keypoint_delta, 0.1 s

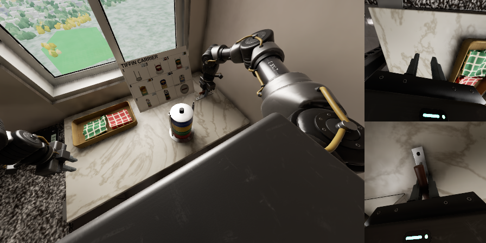R 162 626 633, 0 100 0, 49 0 -87, 15. L -467 535 124, 0 100 0, -32 0 95, 30. Base. Camera 648, 0 84 54, 100 0 0

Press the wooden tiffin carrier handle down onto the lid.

R500500500506501488492501513 L500500500 B500500500
